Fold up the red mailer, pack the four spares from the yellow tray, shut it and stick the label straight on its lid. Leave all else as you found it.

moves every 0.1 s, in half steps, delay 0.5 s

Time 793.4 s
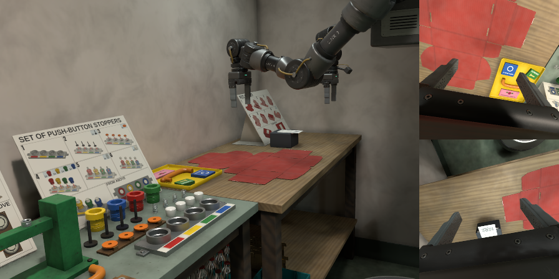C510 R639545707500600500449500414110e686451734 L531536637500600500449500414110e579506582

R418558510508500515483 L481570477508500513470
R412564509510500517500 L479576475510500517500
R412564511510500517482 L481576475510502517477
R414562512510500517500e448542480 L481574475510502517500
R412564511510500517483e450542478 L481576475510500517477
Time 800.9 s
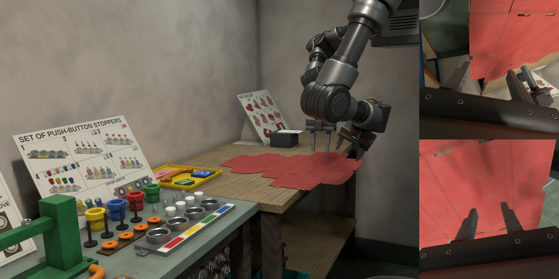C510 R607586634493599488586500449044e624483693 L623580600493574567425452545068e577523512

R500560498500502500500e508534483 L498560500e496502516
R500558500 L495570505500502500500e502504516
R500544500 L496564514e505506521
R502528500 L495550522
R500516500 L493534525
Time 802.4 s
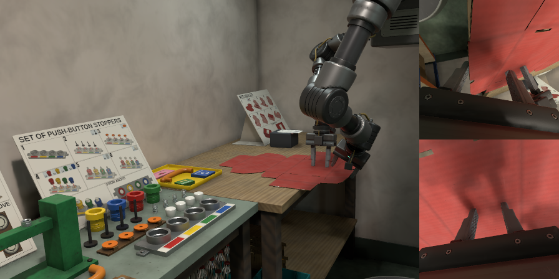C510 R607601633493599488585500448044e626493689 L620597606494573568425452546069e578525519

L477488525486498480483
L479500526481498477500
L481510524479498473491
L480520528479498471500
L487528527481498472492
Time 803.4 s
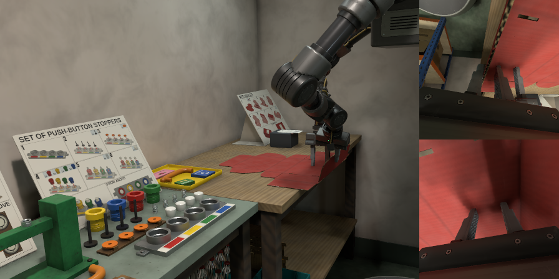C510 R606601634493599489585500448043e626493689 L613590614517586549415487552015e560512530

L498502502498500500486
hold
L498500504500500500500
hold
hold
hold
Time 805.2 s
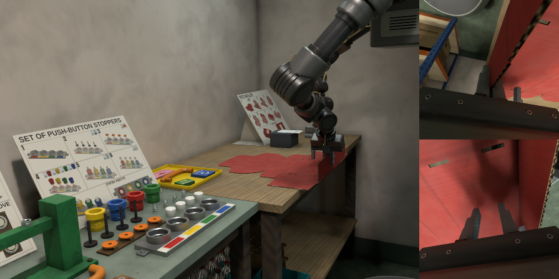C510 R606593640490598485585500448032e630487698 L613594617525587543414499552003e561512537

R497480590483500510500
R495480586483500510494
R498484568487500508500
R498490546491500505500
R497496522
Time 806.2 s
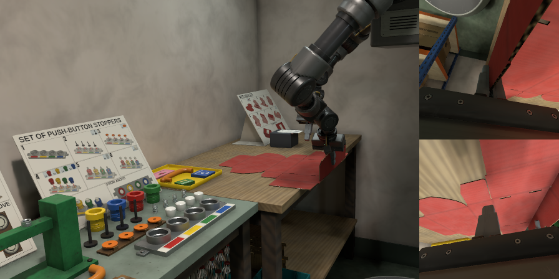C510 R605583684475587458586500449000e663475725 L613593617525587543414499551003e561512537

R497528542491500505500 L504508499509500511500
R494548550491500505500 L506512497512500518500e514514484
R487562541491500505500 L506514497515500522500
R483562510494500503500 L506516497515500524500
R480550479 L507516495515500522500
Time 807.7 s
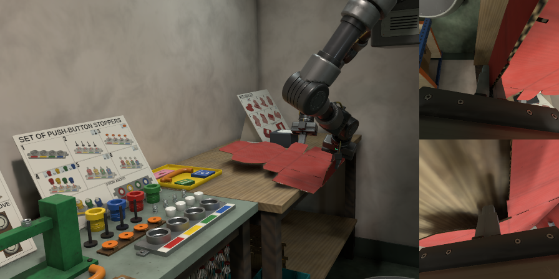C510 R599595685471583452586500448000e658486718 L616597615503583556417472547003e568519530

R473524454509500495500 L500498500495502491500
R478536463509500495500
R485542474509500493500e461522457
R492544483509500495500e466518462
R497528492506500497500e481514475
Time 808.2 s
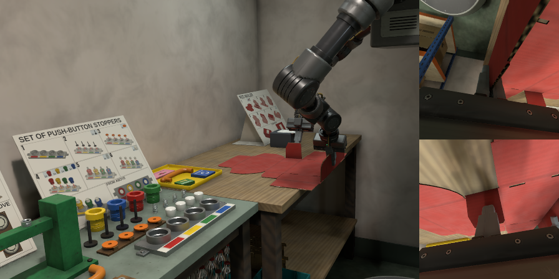C510 R591589671474587458586501448000e651482717 L614594617523587545413497550003e562514535

hold
R498504500500500500510 L500500500500500500500
R500504498500500500505 L500500500
L500500500
hold
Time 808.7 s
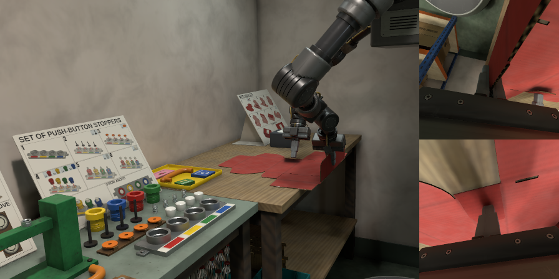C510 R586599663479591465586500449000e640488706 L613594616525587543414499550003e562513536

hold
hold
R506478513 L502500500498502498500
R519456527498498500511 L502502500499502496500
R540446539
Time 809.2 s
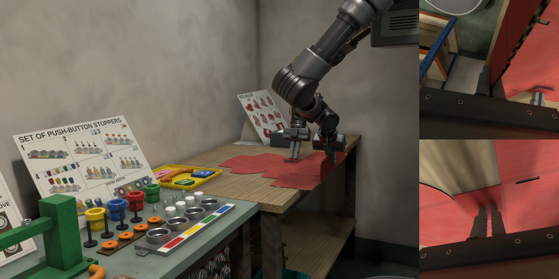C510 R587599663479591465586500449002e639488706 L613594616524587544414499550003e562513536

R565450546498498502521
R585470543
R597494534498500500517e577480546
R605508527e574490535
R604510523498500500510
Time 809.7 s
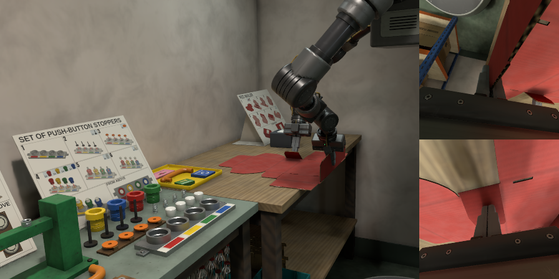C510 R589593667479591464586500449000e642485710 L614594616525587543414500551003e562513536

R607510511
R609510499500498500509e595510518
R609510483e589512511
R606512473500500500510e576510507
R601512464
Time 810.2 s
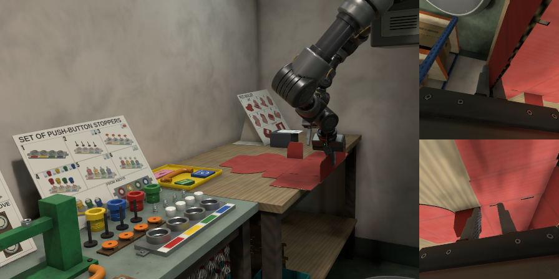C510 R613588677478591464586500449038e661478723 L614594617525587543414500551003e562513536

R596510459
R571510444e556526489
R537510432
R495510427
R459506437
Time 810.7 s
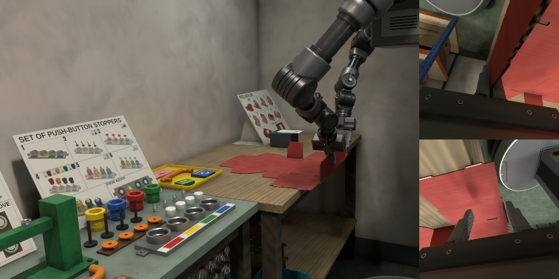C510 R642591674478591463586500450060e683479727 L614594617525587543414500551003e562513536

R441504473
R437502504
R436500512
R434500500
R438500482e441506487
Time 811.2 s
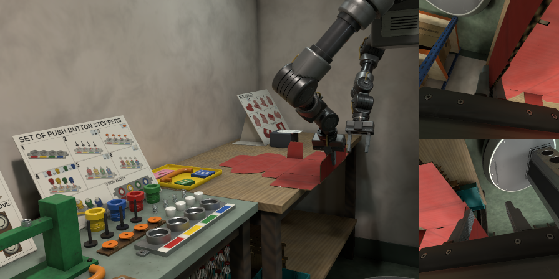C510 R652594658478590463586500450060e692487724 L614594617525587543414500551003e562513536

R444498465
R456498450
R471498442500500500490
R485500444
R490500452
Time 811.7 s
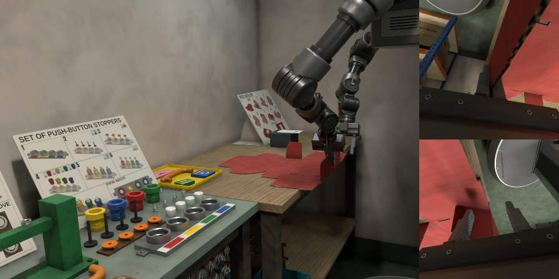C510 R635594656479590463586500450060e679490722 L613594617525587543413500550003e562513536

R495500471
hold
hold
R502500500500500500460
R502500500500500500460
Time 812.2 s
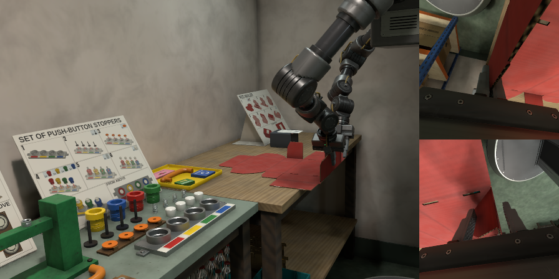C510 R626594643479591463586500450050e667495716 L614594616525587543414500551003e562513536

R500500500500500500460
R500500500
hold
R500500500500500500460
R502500500500500500471
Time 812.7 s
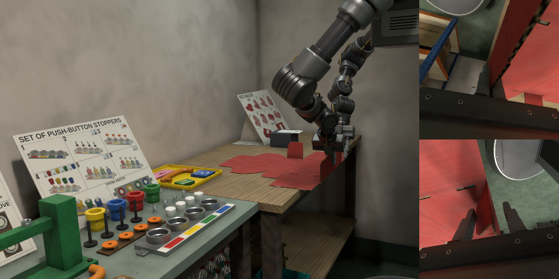C510 R626594641479591463586500449050e666497714 L614594616525587543414500551003e562513536

hold
hold
hold
hold
hold
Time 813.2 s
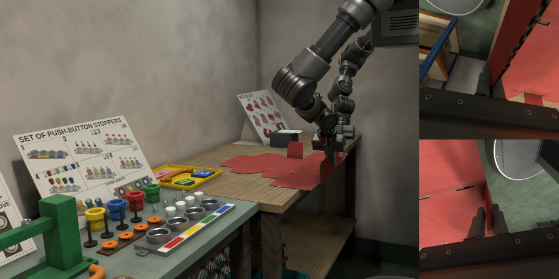C510 R626594641479591463586500450010e666497714 L613594617525587543414500551003e562513536

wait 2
R498500500500498498516
hold
R500500500
hold
R500500496498500500506
R492500481
R480502463498500502500e474512481
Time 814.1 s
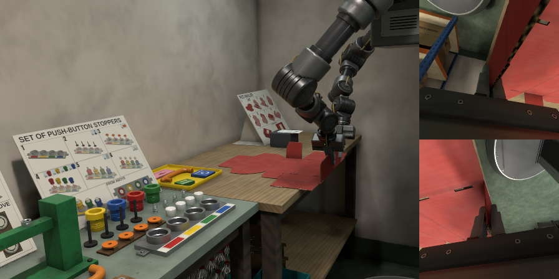C510 R626594641478591464586501449012e666497714 L614594617525587543413500550003e562513536

R470502446496500503500e463518471
R467502440494500503500
R474500446
R481500461498500502500
R489500478498500502500
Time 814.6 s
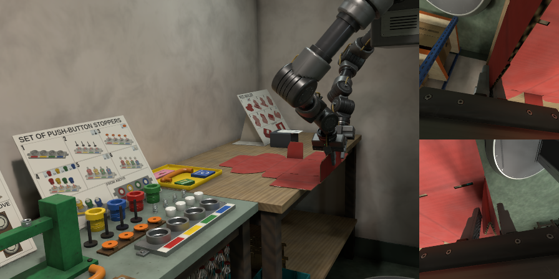C510 R625594638478590463586500449030e665497713 L614594617525587543414500551003e562513536

hold
hold
R500500500500500500470
hold
hold
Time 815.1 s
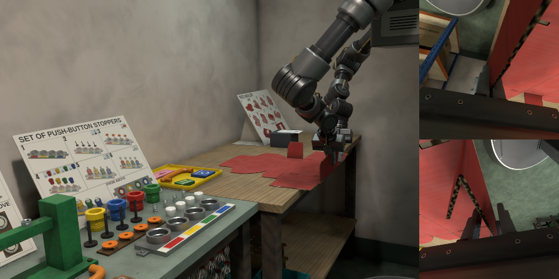C510 R618595626476588460586500449030e657502706 L614594617525587543414500551003e562513536

hold
hold
hold
hold
hold
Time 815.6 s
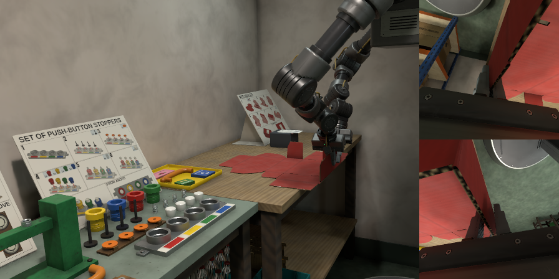C510 R618595625476588459586500450012e657503705 L614594617525587543414500551003e562513536

hold
hold
L504500499500502498519
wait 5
L491498489498500502518
L478498469496500503500
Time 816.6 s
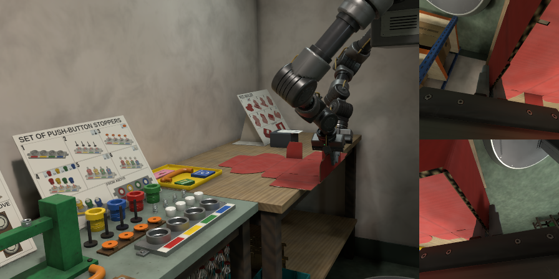C510 R618595625476588459586500450003e657503705 L613594617525587543414500551003e562513536

L464498445491500505513
L451498421489498507500
L446496411491498505506e468468432
L445498407e472464420
L445500409498500500505
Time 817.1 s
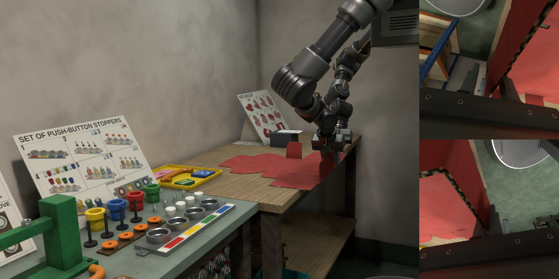C510 R618595625476588459586500450003e657503705 L613594615526587542414501551040e561513536

L449500409
L465502409
L493502406
L527502431
L556504473e518512482
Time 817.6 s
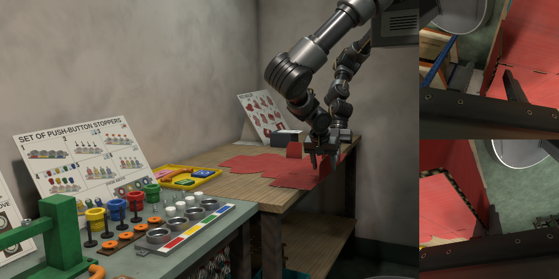C510 R618595625476588459586500450003e657503706 L599593594522591536414500550060e554506520

R502500500 L558504519
L544504552
L509504562
L475502553
L460500549
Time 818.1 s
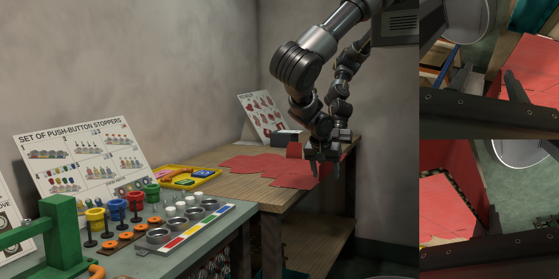C510 R618595625476588459586500449003e657503706 L597593572522591536414501550060e555499498

L463500554
L479500560
L496500564
L516498562e502512563
L533498556e509514562
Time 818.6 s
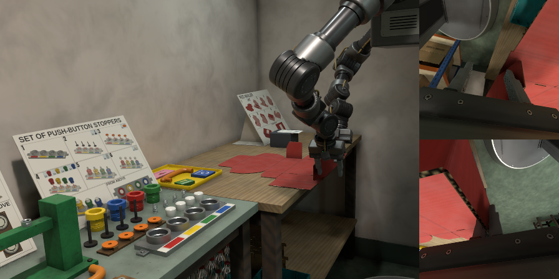C510 R618595626476588460586500449003e657503705 L601594585522591536414501550060e556505508

L541500545500500500490
L540500537
L527500524
L513500510
hold
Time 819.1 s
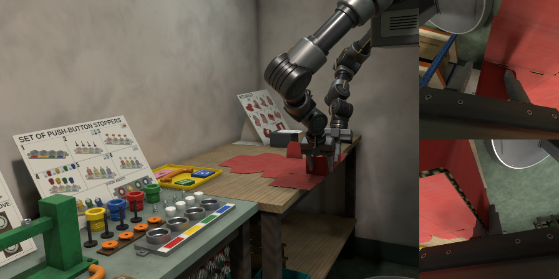C510 R618595625476588459586500449003e657503706 L599594600522591536414501550060e555506522

hold
L500498500500502500460
L502498500500502500460
L502500500500500500464
hold
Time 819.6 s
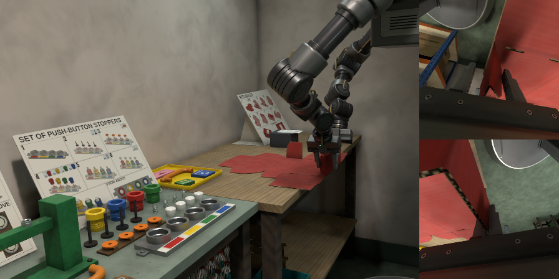C510 R618595625476588459586500449003e657503705 L606594607522591536413501550050e558510531

hold
hold
hold
hold
hold
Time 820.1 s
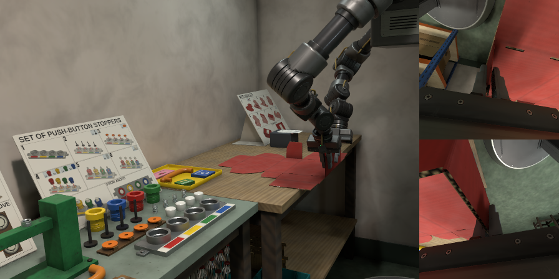C510 R618595625476588459586500450003e657503705 L606594607522591536414501550010e558510532

hold
hold
hold
L500500498498502498514
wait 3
L500500502500502500500
hold
L493496495500500500515
L478488485
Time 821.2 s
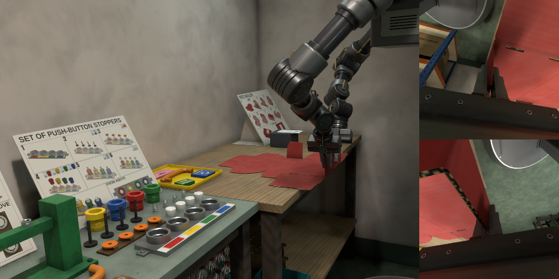C510 R618595625477588459586499449003e657502705 L606594607521591537413500550011e558510531

L458480469
L442474449
L426472445502502498496
L413474457504502497500e465450441
L400478478506500497481e467450454
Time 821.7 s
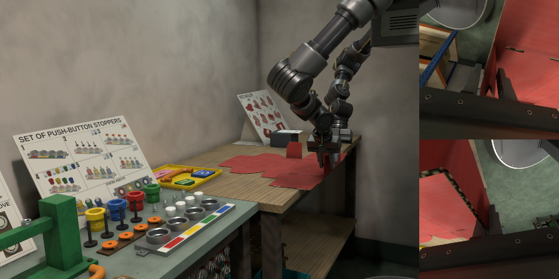C510 R618595625476588459586500450003e657502705 L606594607522591536414501551037e558509531

L398480495509500495500e474456469
R500502500502500502500 L397486505511500493487e480464483
R502504498505500509500 L396496509511500493500
R504508497508500515500 L398508512509500495495
R504512497511500522500 L401522516509500495500
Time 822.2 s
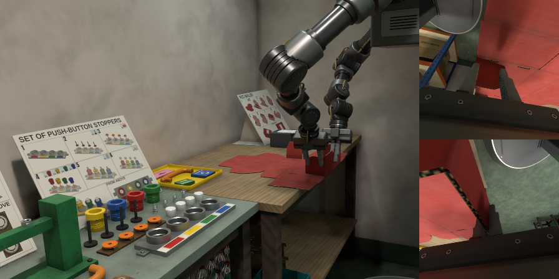C510 R618595625476588460586500449003e657503705 L589588596523590537414501551035e550500517

R506516497513500524500 L415536522509498495500
R506518497513500524500 L436550526506498497500
R506516499511500522500 L466554530
R506514499508500515500 L498550532
R504510500505500509500 L518534534500500500500
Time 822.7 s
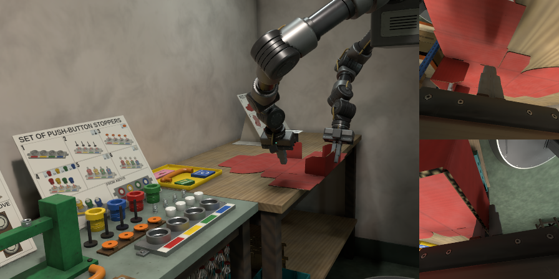C510 R618595625470588463586508450003e659504705 L562586597527585545414501551000e545491514

Re499504496 L524516535
R500504502499500496500 L524494533500500502500
R498502502493500489500 L527472527498500502500
R492496501490498485500 L533460530498500502500
R486492500489496478500 L534460536496500501500
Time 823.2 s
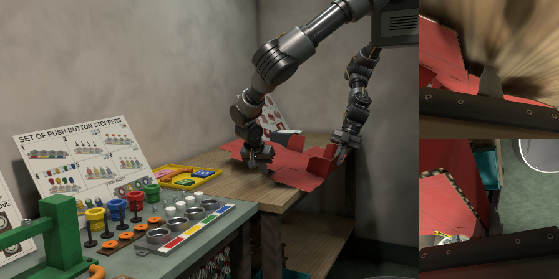C510 R619597624453584473582530452003e669512701 L548596603530582549414501551000e547498527

R482492502487494476500 L535470543494502503500e490484533
R484496502485494476500 L531478546492502503500e495486542
R490498503487498478500 L528488548492502503500
R494496501490498483500 L528496550491500505500
R498498502494498487500 L529508546491500505500
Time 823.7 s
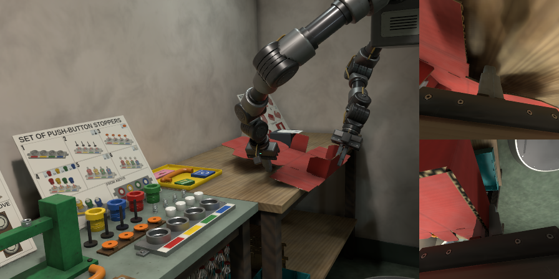C510 R621597625456585471582525449003e668510703 L554594611528583548414500550000e547498530

R500500500497498494500 L525522541491500505500
L520534535491500505500
L517542526491500505500
L510538515493500505500
L505526507496500503500
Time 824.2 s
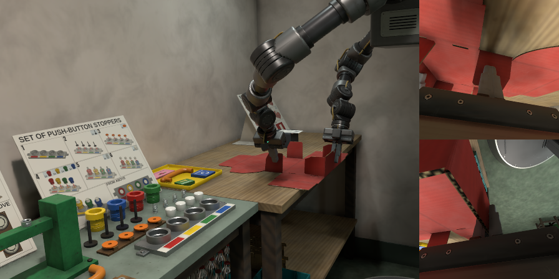C510 R618595625474588461586503449003e659504705 L562589623526587542414501551000e547496541

L502514502
hold
R498488500 L500512500
R496464501 L500518500
R491444505e481466520 L500522500
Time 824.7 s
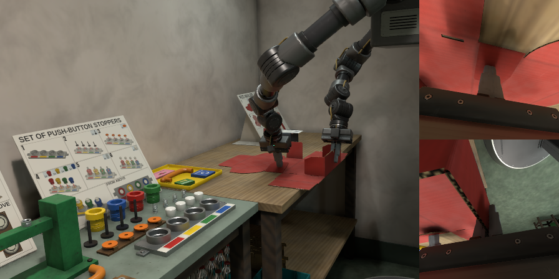C510 R618595625476588460586500449003e658503705 L567598631522591536414501551000e554500555

R487434508e475458523
R480432512e473454523
R474432515e473452521
R470438516e473452519
R472448517
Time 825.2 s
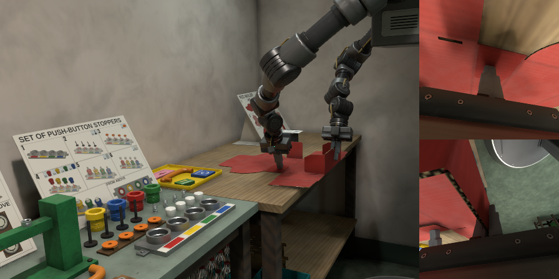C510 R618591625476588460586500449003e657501707 L567599631521591535414501551000e555500556

R485474508
R507512495
R522544487 L499510496496500501524
R526560483 L495488491494500503500
R522566487 L492458487489500507540
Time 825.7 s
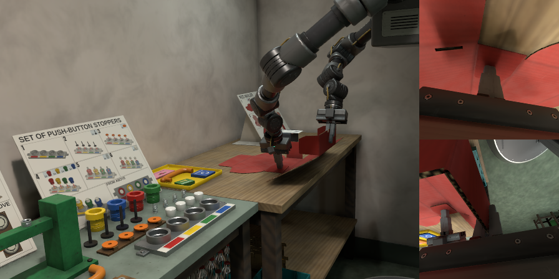C510 R613574629476588460586500449003e651490712 L567599631521591535414501551000e555500556

R520568488e519540478 L486426484489500509540e461448493
R517566490e515536478 L486416482487500508540
R511558495e511530479 L488420480485500508534
R506542499e508522485 L492438483483500510539
R502520500e503510494 L496462483479500509500
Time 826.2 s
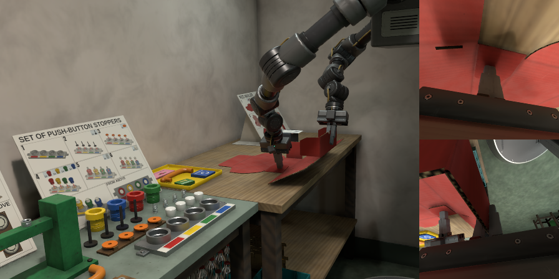C510 R615579627476588459586500449003e653494711 L567598631521592533414501551000e554500556

L500484484476500511529
L502494482476502513500
L504498482478502513500
L504500484483500510500
L501500490487500506500
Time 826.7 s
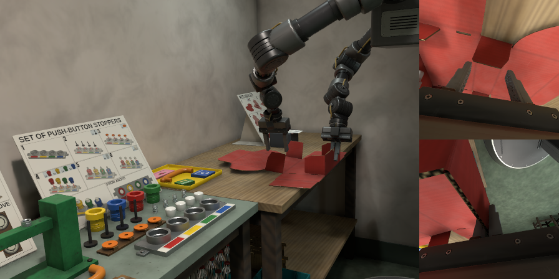C510 R618594625476588460587501450003e657503706 L563579626512597521414500551071e546487556

hold
hold
hold
L496518500
L494536497
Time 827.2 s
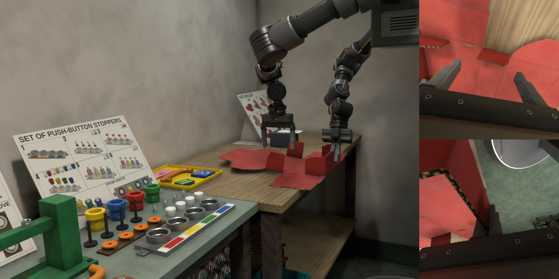C510 R618594625476588460586500450003e657503705 L564577622502600503414500551100e548483567

L494550497500498500500
L492554497
L492548497
L496536498
L505516495
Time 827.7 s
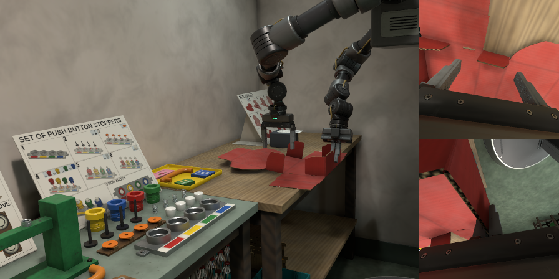C510 R618594625476588460586500450003e657503706 L564578621501600500414501551100e549483569

L515502490
L518492488
L520488488
R498500502 L524482487
L530480486
